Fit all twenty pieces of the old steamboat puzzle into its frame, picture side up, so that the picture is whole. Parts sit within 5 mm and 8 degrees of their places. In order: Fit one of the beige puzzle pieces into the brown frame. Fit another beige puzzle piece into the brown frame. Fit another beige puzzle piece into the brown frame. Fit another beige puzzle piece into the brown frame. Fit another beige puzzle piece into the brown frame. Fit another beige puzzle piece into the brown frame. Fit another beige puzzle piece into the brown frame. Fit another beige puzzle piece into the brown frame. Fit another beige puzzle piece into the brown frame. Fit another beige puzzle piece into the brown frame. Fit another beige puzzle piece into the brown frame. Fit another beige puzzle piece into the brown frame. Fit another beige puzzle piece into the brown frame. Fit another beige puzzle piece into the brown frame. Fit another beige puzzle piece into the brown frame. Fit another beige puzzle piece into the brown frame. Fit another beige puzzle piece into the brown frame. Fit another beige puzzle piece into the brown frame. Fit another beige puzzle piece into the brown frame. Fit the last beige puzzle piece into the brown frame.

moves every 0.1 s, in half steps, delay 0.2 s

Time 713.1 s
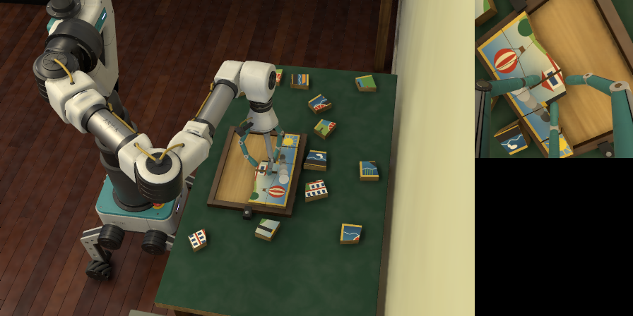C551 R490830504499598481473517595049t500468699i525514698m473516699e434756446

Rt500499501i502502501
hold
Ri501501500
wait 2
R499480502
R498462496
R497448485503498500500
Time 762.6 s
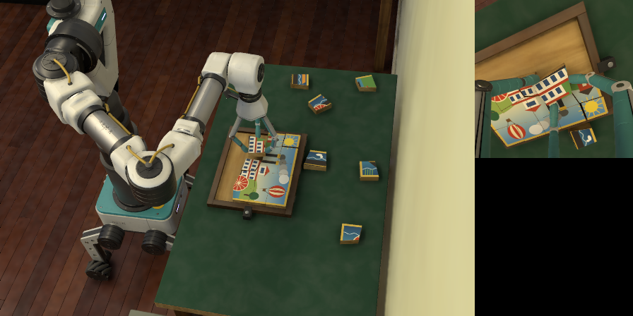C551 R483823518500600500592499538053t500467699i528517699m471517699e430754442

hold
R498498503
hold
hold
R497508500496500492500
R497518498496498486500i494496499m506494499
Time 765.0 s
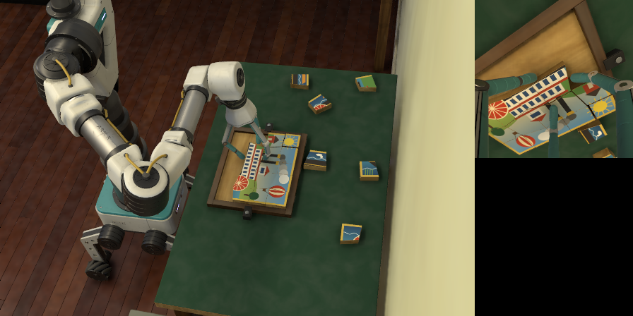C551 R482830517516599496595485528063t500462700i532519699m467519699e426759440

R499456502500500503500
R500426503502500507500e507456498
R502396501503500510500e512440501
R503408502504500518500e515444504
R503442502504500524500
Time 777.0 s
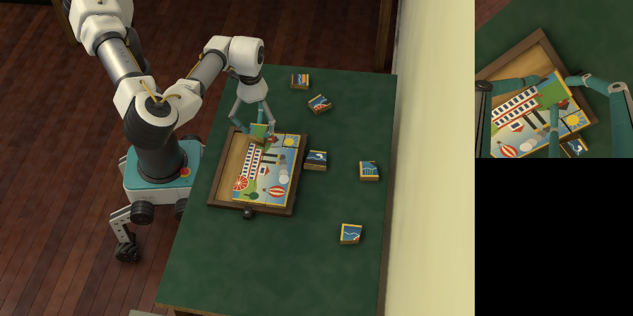C551 R484824533501600500597500525049t500468699i523514699m471518699e433727461

hold
hold
hold
R499496504
hold
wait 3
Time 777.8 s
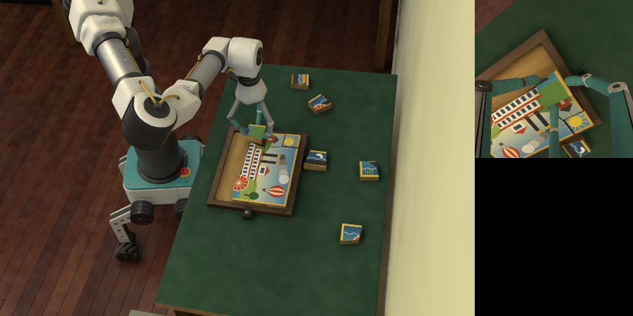C551 R483824533500600500597500525049t500468699i523514699m471518699e433727461

R502500501500498500500
R506504499501496498500
R506512499
R503518500
R502516497
R502512494498498496500
R499510494497498488500
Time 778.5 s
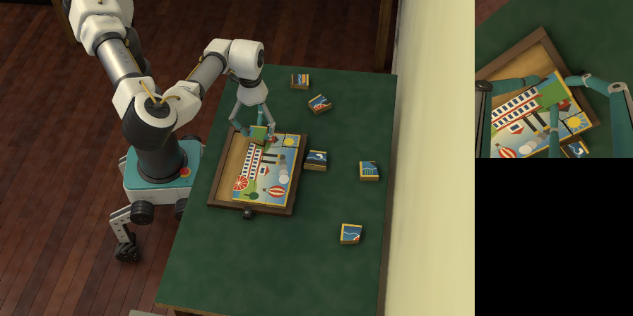C551 R484826532501600500596499527049t500468699i523514699m471518699e433728461

R492512497496500479500
R492512501494500475500
R493508505496500476500t500505499i500499500m505494499
Rt500502500i500499500m502498500
Rt500499500i500501500m499500500
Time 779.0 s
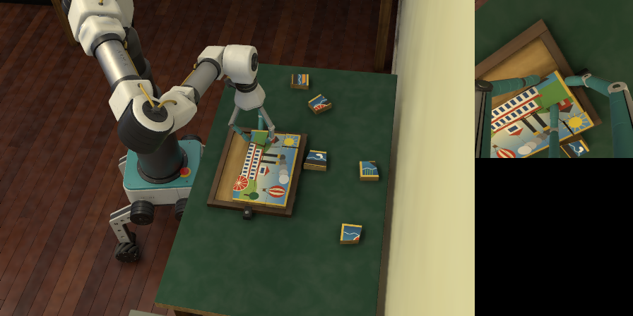C551 R485829531507600499596493527049t500468699i523514699m471518699e430729460

Rt500499500i501501500m499501500
R500498503498500499500t500499500i502502500m498501500
Rt500498500i503502500m498502500
Rt500495500i506504500m496503500
Rt500495500i508504500m498501500
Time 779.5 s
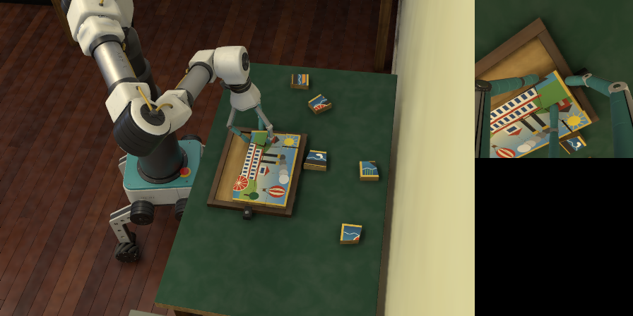C551 R485830532516599497595486527052t500465700i524514699m469518700e428730460

Rt500498500
Rm500499500
Rt500501500
hold
Ri501500501
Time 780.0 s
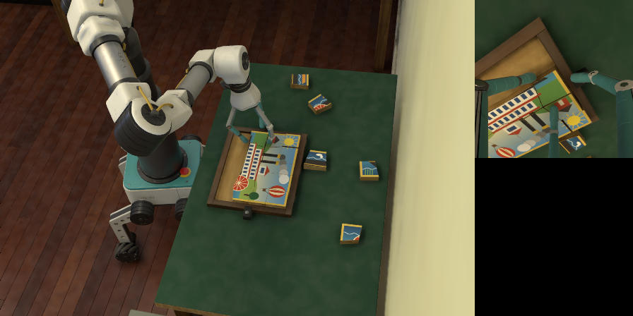C551 R485830532516599497595486527065t500461700i534519700m466520700e429731460

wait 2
R500482500
R502466497
R510454487
R518456474502498501500t500501500i498499500m501499500
R535464449500498503500i499500500
R552472424501496506500
R570482402501496506500
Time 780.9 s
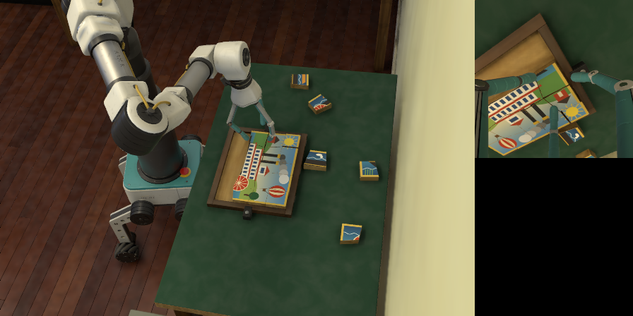C551 R486824530516599497595486528064t500461700i533519700m466520700e427728459

R581488388501496506500e486468489
R585494379501496506500e495472493
R588494376501496506500e504480498
R589496374501496506500e513486503
R589496374499496507500
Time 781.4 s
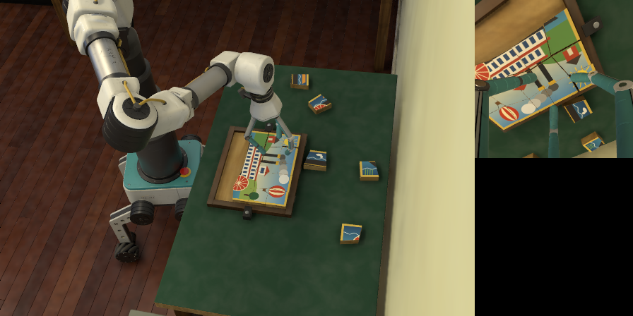C551 R500821511512599498595489530063t500462700i533519700m467519700e424721456

R591494375499494507500
R589496377499494507500
R587496377501494506500
R588496376501496506500
R588498376499496504500
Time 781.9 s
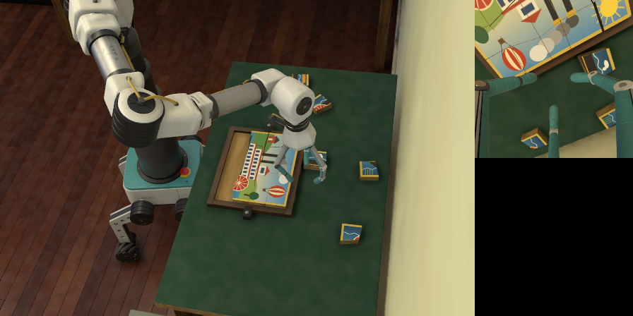C551 R518821486506600499594494533063t500462700i533519700m467519700e430720458

R588502379499496504500e591514556
R579510387499496504500
R568518401499496504500
R551524426
R535528449499498502500
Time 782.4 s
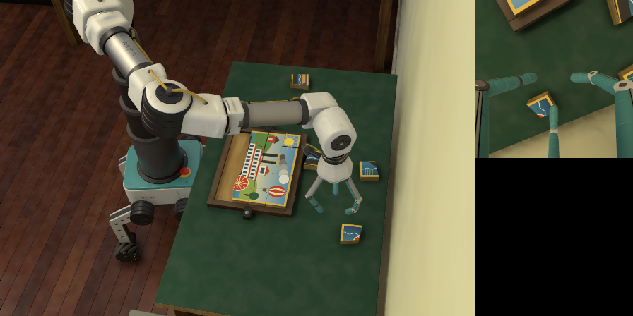C551 R535822461502600501593498536063t500462700i533519700m467519700e445723467

R517520472
R504510488
hold
hold
hold
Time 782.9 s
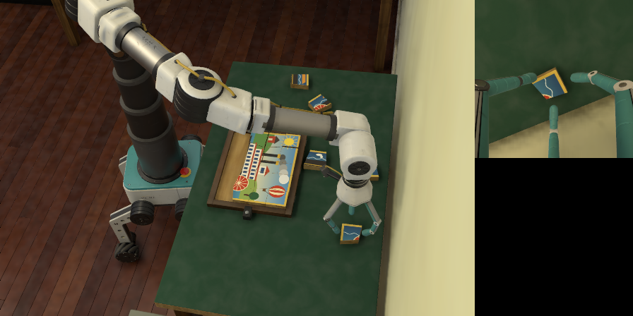C551 R543827450500600501593499538063t500462700i533519700m467519700e458727479

hold
hold
R493494502
R492494504
hold
hold
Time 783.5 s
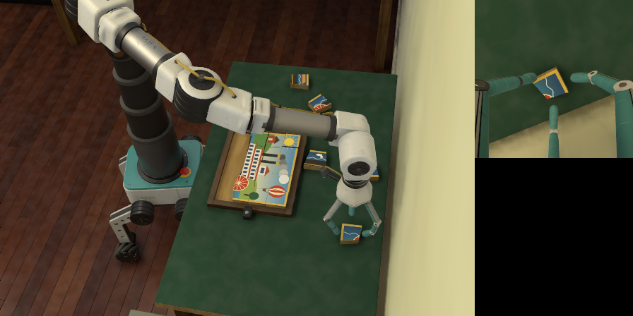C551 R543827450500600501593499538063t500462700i533519700m467519700e458727479

hold
hold
R495508506497506500500
R497522508497512500500
R497528510
R498526506
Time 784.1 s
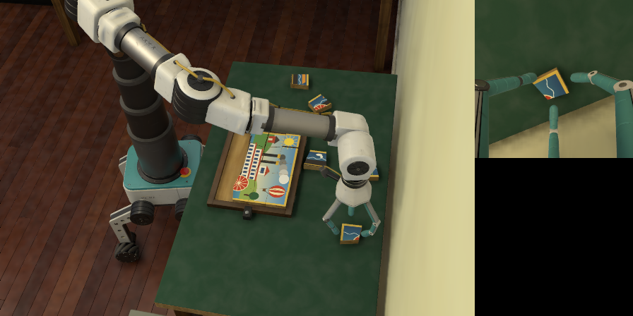C551 R543827450500600501593499537063t500462700i533519700m467519700e457727478

R498514506
hold
hold
Rt500503500i497498500m503499500
R495498503t500509500i492495500m507496500
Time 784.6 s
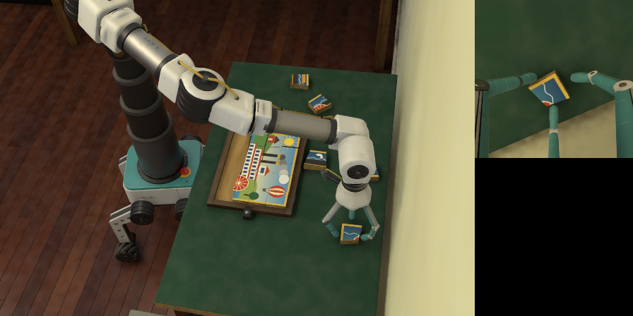C551 R543832451500600500594500533063t500462700i533519700m467519700e459730481

Rt500512500i489494500m511494500
Rt500513500i489494500m511494500
Rt500499500i489494500m499499500
Rt500504498i497498498m505494498
Rt500507497i497499497m509491496
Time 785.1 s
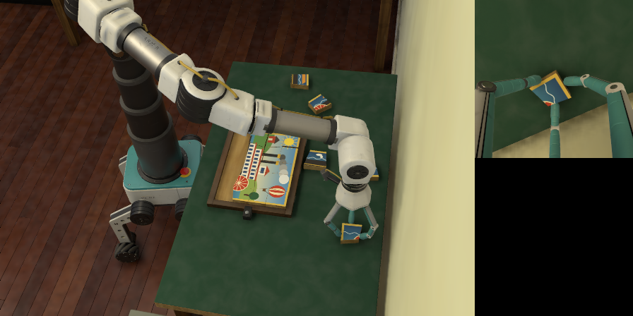C551 R543833451500600499595500533044t500471701i520512700m473519701e459730481

Ri499500498m510493497
Rm508493498
Rm507492498
Ri497499500m506491498
hold
hold
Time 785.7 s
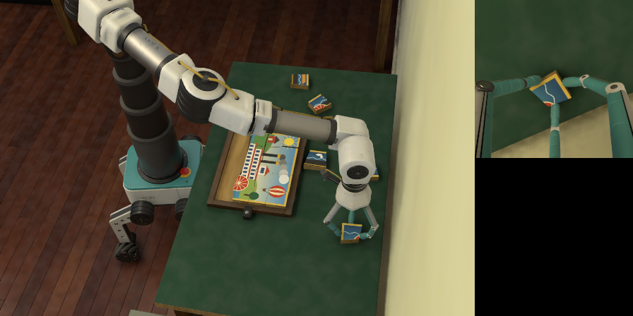C551 R543833451500600500594500533044t500470699i520511698m473518700e459730481

R495484503
R495472503
R493456505
R489446507500498500500
R479446511502492501500
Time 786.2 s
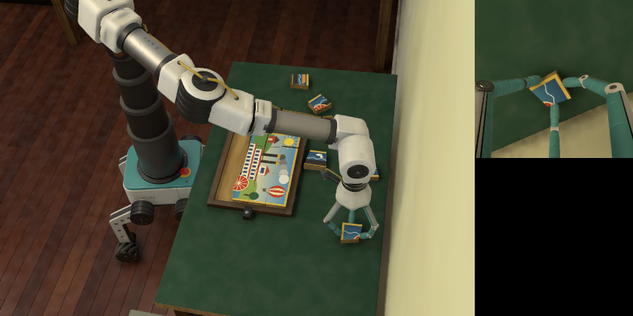C551 R543832451500600500594500533044t500470699i519512699m472518700e458730480

R464452517502482501500
R434466529502468501500i499500499m507491498e427470435
R405474540500452500500e398466419
R377484553500440500500e380466416
R358490561500430500500
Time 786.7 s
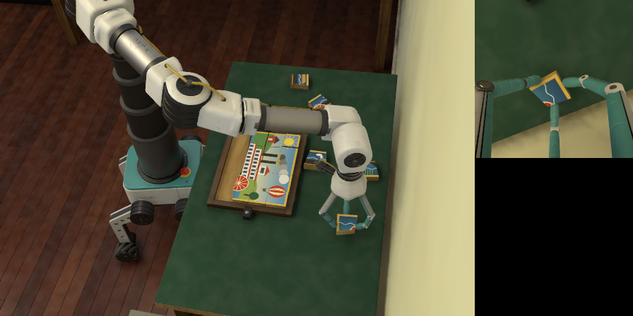C551 R538823453500600500592500540044t500470699i519512699m472518700e450724471

R348496566502424501500
R347496568502422501500
R347496568502422501500
R348496566502422501500
R348498566502422501500
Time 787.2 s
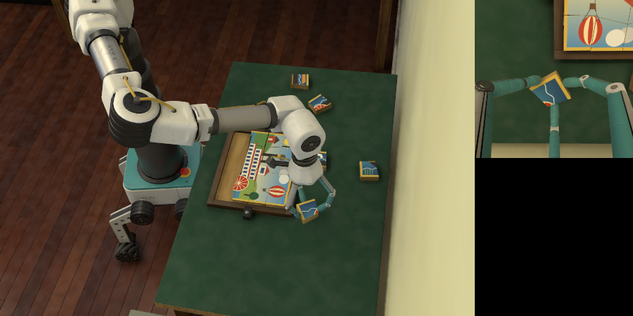C551 R515821462501600499568500573044t500470699i519512698m472518700e425718456

R348498566502422501500
R348498566502422501500
R351498566502424501500
R363502560502430501500
R378508554502440501500i500500501
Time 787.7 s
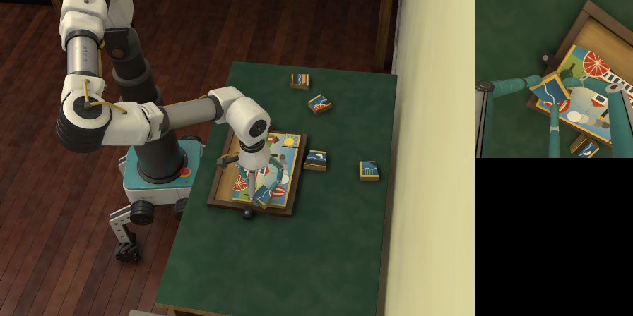C551 R482821476501600499515501599044t500470699i519512698m472518700e401711450

R408512542502454501500
R435514530502468501500e466490501
R464510517502480501500t500506499i496497498m508492498
R483506509
Ri499499499m508491498
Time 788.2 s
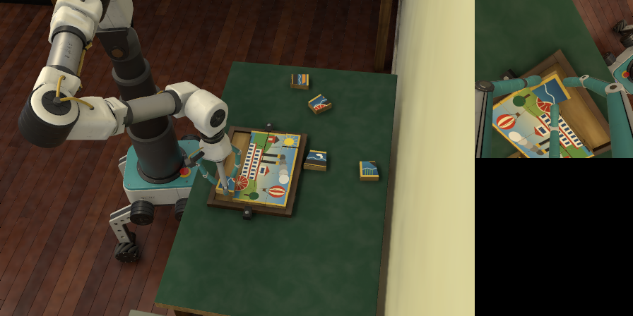C551 R460823485501600500475500597044t500470699i520512699m472518700e388705449

hold
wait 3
R499498502
R502500501
hold
hold
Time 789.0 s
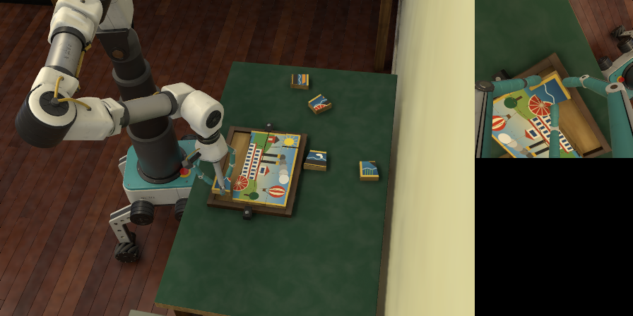C551 R458824486500600501471499596044t500470699i519511698m472518700e387706449

R499498502i498500500
hold
hold
R496500499498500499500
R494502495497498498500
